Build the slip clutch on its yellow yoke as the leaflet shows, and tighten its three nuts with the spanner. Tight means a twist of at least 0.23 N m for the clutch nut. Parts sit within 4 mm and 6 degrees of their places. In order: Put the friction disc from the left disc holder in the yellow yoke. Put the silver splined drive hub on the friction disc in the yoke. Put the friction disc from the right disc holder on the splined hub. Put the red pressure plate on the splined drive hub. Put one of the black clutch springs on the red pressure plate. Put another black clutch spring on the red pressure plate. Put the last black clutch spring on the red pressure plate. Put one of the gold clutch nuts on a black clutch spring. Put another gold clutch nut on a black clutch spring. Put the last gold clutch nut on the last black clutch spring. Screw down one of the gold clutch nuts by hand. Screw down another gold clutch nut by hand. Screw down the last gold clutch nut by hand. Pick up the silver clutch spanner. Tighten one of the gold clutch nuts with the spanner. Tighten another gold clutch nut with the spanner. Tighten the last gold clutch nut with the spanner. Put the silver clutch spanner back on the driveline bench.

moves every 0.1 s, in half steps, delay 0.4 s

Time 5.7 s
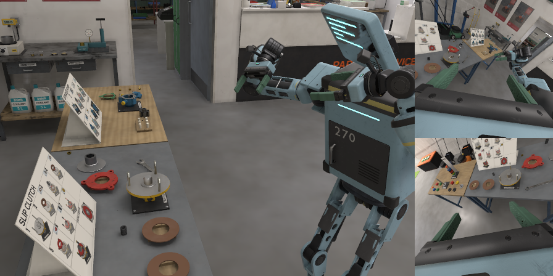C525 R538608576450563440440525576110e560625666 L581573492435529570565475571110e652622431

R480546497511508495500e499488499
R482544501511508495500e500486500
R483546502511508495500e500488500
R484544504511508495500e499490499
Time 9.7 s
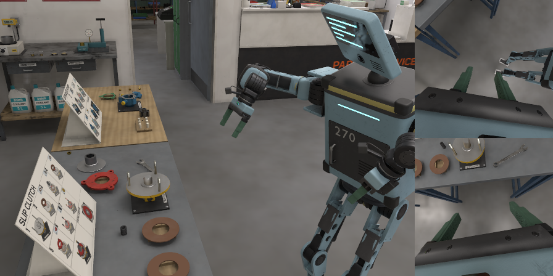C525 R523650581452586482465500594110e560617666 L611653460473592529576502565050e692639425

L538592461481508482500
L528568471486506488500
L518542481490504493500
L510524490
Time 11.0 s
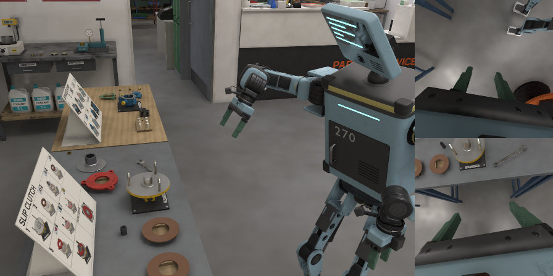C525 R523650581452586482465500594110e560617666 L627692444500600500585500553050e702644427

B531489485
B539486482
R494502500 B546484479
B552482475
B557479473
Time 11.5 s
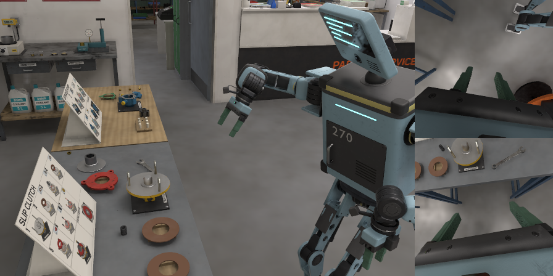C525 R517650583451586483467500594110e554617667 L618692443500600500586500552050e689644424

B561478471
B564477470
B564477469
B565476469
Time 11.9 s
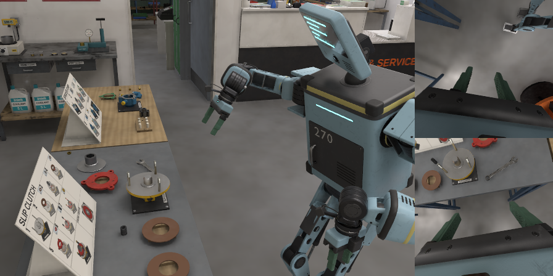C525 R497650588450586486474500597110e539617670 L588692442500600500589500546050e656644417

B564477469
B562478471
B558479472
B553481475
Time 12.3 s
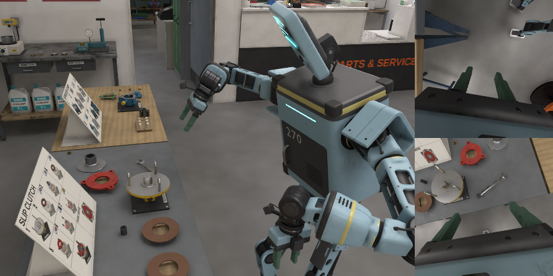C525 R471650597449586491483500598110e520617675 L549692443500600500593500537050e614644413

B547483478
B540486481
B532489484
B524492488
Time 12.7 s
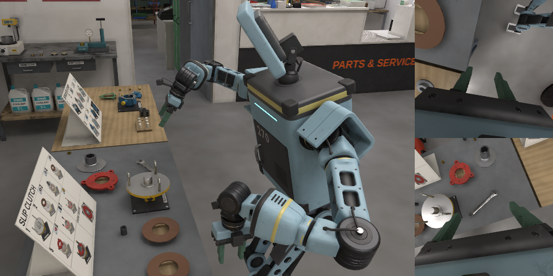C525 R449650607449586495490500600110e507617680 L515692448500600500595500530050e583644412

B515495493
hold
hold
hold
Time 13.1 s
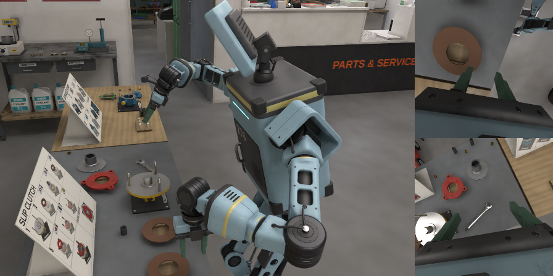C525 R433650617449586498497500600110e495617686 L488692453500600500597500524050e552644413

B501500500
hold
hold
hold
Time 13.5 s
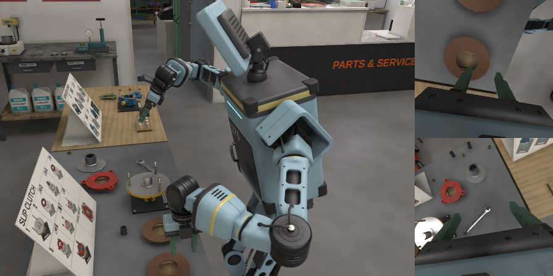C525 R431650618449586499497500600110e494617686 L485692454500600500597500523050e550644413

hold
hold
L499518499
L499538499
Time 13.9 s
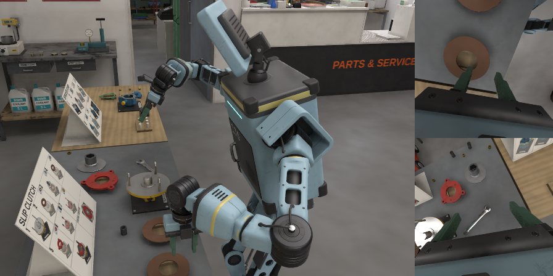C525 R431650618449586499498500600110e493617686 L485692454500600500597500523050e550644413

L501552499501500501500
L500556497
L500544497
L500526500
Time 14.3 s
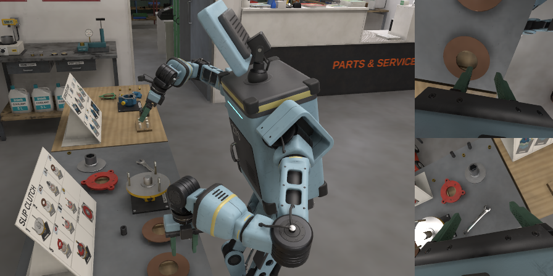C525 R431650618449586499498500600110e493617686 L485694454500600500597500523050e550645414

L500512500
L500506500
L500502500
hold
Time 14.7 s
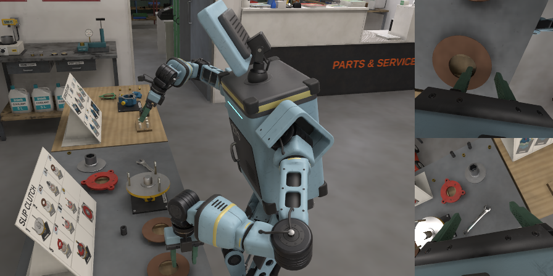C525 R431650618449586499497500600110e493617686 L485704453499600501597500523050e552647414

hold
L500500500500500500478
hold
hold
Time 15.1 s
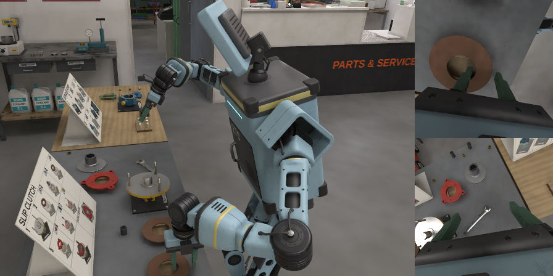C525 R431650618449586499497500600110e493617686 L485706453499600501597500523050e552648415

hold
hold
L500500500500500500492
hold
hold
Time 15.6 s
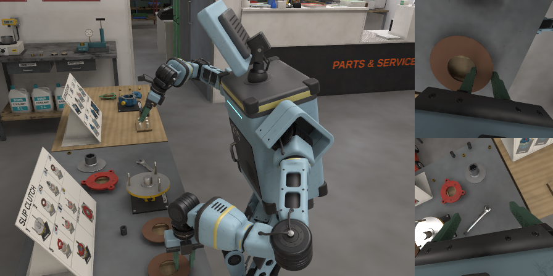C525 R431650618449586499497500600110e493617686 L485706453499600501597501523035e552648415

L500488500
L498472504
L491436525
L484408550
L477400574
L473412588e407488524
L470426600e393460527
L469436607e390442532
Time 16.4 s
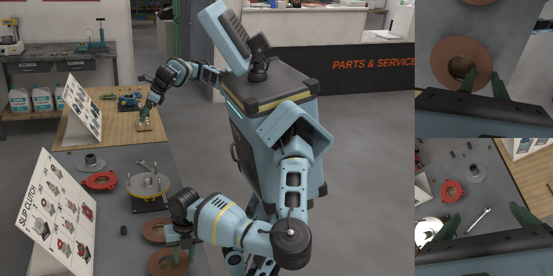C525 R431650618449586499497500600110e493617686 L484699455499600501597501523035e550647415

L467446614e387434543
L467454614e395434555
L467464616e400450569
L465472618e407456579
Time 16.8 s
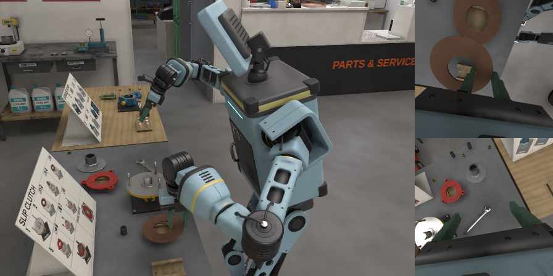C525 R431650618449586499498500600110e493617686 L478678477499600500597500523035e525640422

L464482622e412460591
L462486623e424474600
L464496622e435490606
L465506621501498501500
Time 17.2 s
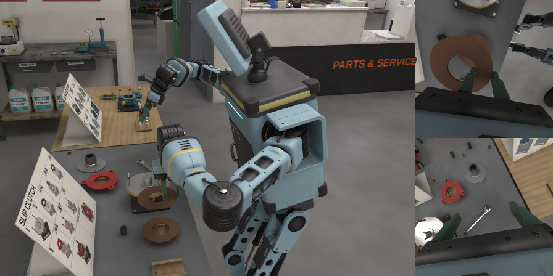C525 R431650618449586499498500600110e493617686 L471669502500600500597500523035e502628437

L470514600
L478516573501500501500
L486512543
L492508524
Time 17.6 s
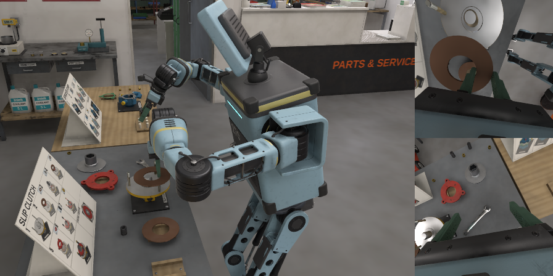C525 R431650618449586499498500600110e493617686 L463667528500600500597499523035e488624460

L497504511
hold
hold
hold
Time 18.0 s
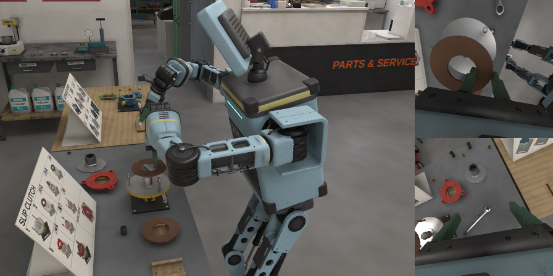C525 R431650618449586499498500600110e493617686 L459670542500600501597500524035e484625470

hold
hold
hold
L496502504
L493502510
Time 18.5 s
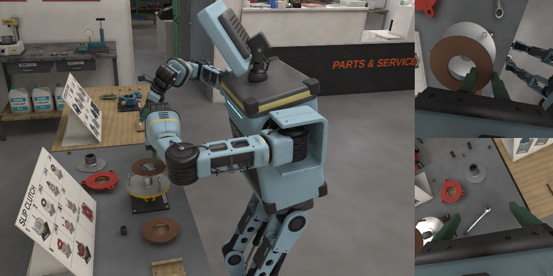C525 R431650618449586499497500600110e493617686 L459670543500600501597500524035e484625471

L490508512
L491514511
L496516507
L497514503
L500520500
L501528501
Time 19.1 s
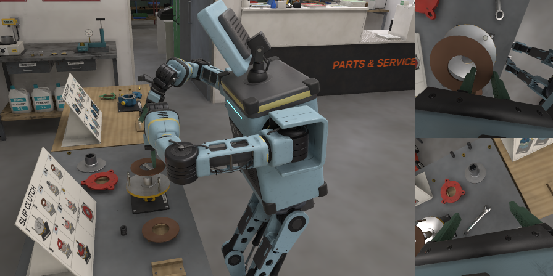C525 R431650618449586499498500600110e493617686 L458671545500600501597500524035e484626473

L501532501
L500532500
L500532500
L500530500
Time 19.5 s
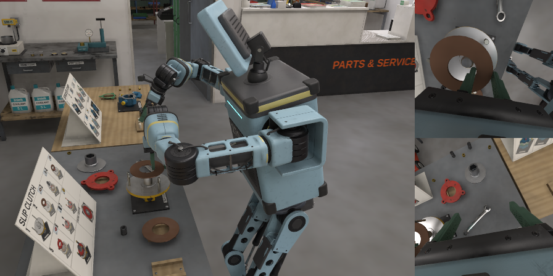C525 R431650618449586499497500600110e493617686 L457676546500600501597500524035e484629474

L500530500
L500530500
L500524500
L500512500
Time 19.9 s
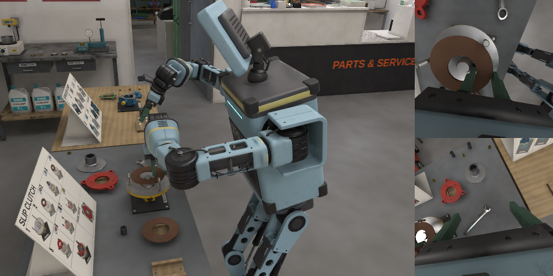C525 R431650618449586499497500600110e493617686 L457682546500600501597500524035e484631474

L500504500
hold
hold
R475518496500500500468 L500500500500500500510
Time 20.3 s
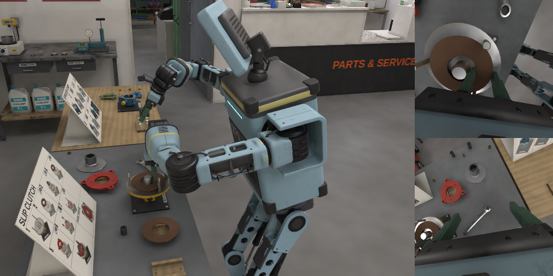C525 R431650618449586499497500600110e493617686 L457689546500600501597500524035e485635474

R445538491500502503500 L500496500500500500504
R421556486 L500472500
R406564485500502503500 L496442493500496503500
R397570484500502506500 L502424465497482506500
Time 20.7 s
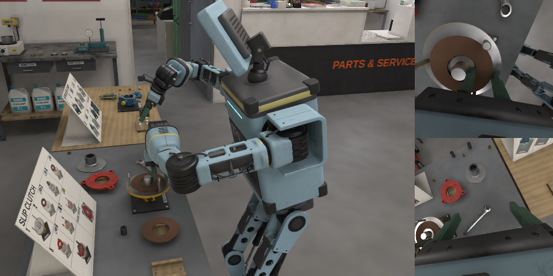C525 R429651617448586499498500600100e492617686 L457689546500600501597500524038e485635474

R397570484501502507500 L509420434497466508506
R399570483501502507500e451526450 L512426411498456513500
R400570482498502507500e452524446 L514438399497450514500
R396570483498502507500 L513448391498446516500
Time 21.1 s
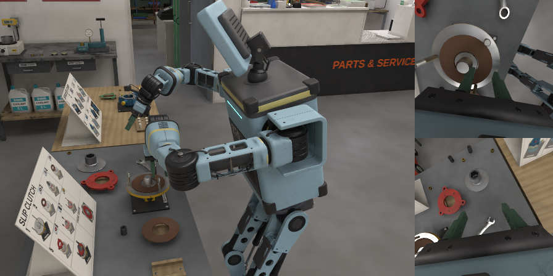C525 R410665615447585500499500600078e483623678 L457679543498600500596502529039e484629471

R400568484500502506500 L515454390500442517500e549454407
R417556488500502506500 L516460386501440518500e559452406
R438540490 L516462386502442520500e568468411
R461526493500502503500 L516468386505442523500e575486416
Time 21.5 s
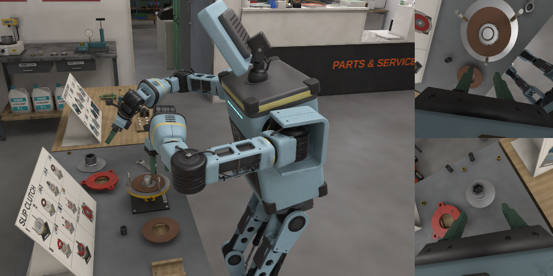C525 R388680611444583500501500600078e472629667 L460664522488599496578512561045e491622452

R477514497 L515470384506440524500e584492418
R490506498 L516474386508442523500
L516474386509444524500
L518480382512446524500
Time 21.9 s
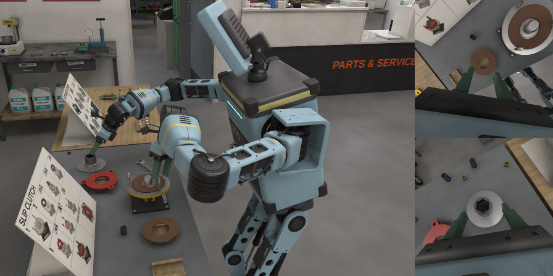C525 R374689609442581501503500600078e465634656 L463656497475596490542520589045e506615432

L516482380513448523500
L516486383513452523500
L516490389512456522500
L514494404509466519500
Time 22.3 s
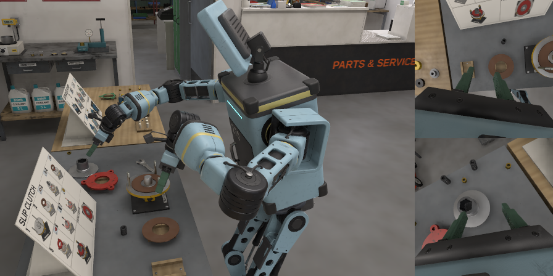C525 R372690609442581501503500600078e465634655 L467651472463592485498516599045e527615417

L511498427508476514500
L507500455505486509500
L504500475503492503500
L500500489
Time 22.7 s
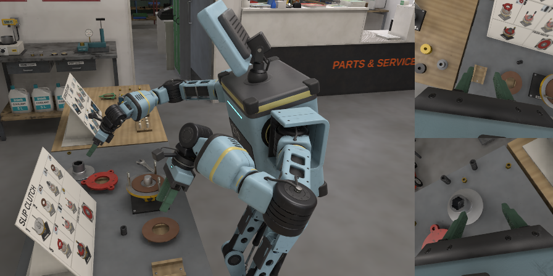C525 R372690609442581501503500600078e465634655 L470649449455587480465503594045e551617409

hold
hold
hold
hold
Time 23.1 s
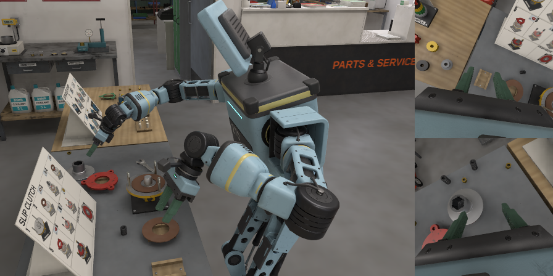C525 R372690609442581501503500600078e465634655 L471649442453586479458499591045e557617408

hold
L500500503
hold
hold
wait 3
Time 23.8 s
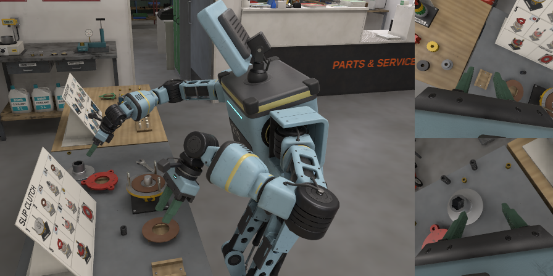C525 R372690609442581501503500600078e465634655 L471649442453586479458499591045e557617408

hold
R491502481
R481504460
R474504437501500501500
R467504430
R461510441
R460516461
R472524482
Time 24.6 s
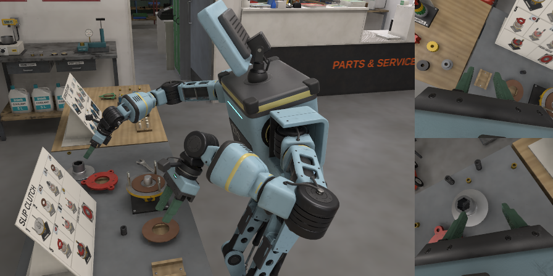C525 R369691601441581501503500600078e461635647 L471649442453586479458500591045e557617408

R486530494
R492532500
R494532500
R494528500
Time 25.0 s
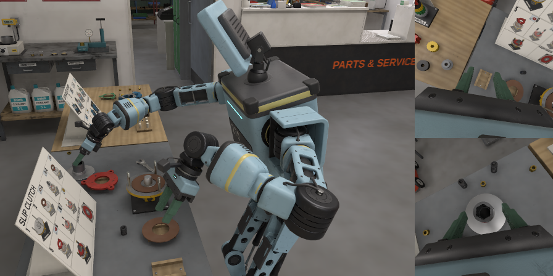C525 R362694592441581502503500600078e457637635 L471649442453586479458499591045e557617408

R496522501
R497514500
R499508501
hold
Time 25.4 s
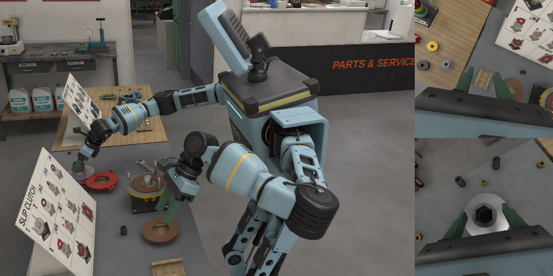C525 R360701592441581502503500600078e457640630 L471649442453586479458499591045e557617408

hold
hold
R500500500500500500460
R500500500500500500460
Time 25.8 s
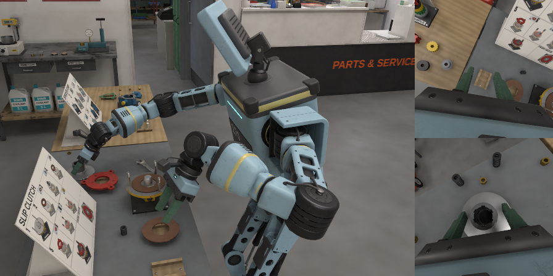C525 R359703592441581502503500600078e457641628 L471649442453586479458499591045e557617408

R500500500500500500460
R500498500500500500460
R500498500500500500460
R499500501500500500490
R499498501500500500490
R499498501501500501490
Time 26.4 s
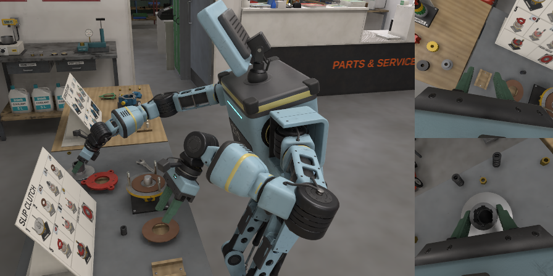C525 R359703592441581502503500600049e457641628 L471649442453586479458499591045e557617408

hold
hold
hold
hold
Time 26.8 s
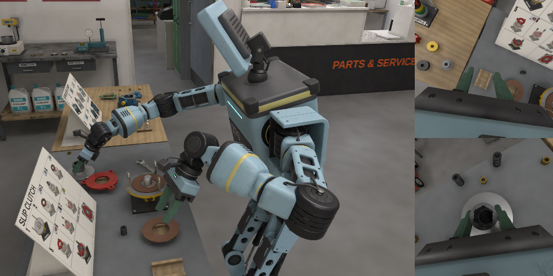C525 R359703592441581501503501600049e457642629 L471649442453586479458499591045e557617408

hold
R500488500
R501472499501498499500
R513444490503486494500
R530424480503472492500
R548420472505462490500
R555426468503456489500
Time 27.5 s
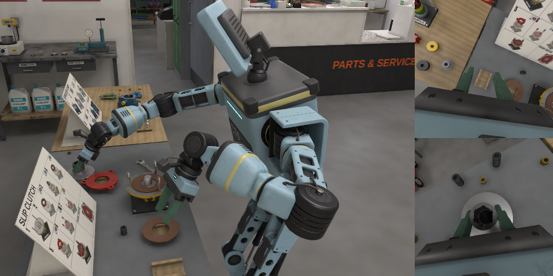C525 R359703592441581502503500600049e457641629 L471649442453586479458499591045e557617408

R558434462502454490500e506464538
R562442461502450490500e506470533
R566446457502448493500e506476530
R569450457500446494500e506482527
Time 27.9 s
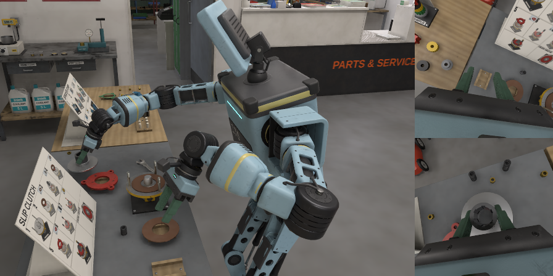C525 R368687587449585490476498597049e458633639 L471649442453586479458499591045e557617408

R573452455497446494500e506486524
R575454454496446496500e506490521
R576460453494446500500e507494519
R578462451493446501500e507496516
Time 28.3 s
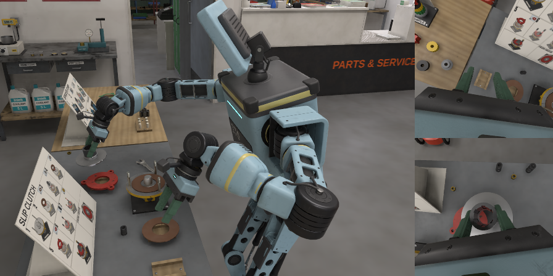C525 R381676578461588474442499581049e459628645 L471649442453586479458499591045e557617408

R578464454490448501500e507498513
R581472451489450502500e505504511
R579476453489454505500e505506509
R578480454489458505500e503508506
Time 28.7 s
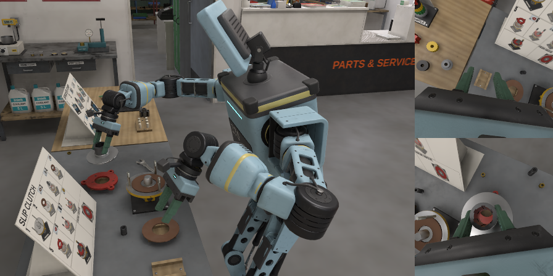C525 R397668568475587458415501552049e461627650 L471649442453586479458499591045e557617408

R568484461490466504500e503506503
R552492470493476501500e501508501
R532490481494486503500e500504500
R519494491496492501500e500502500
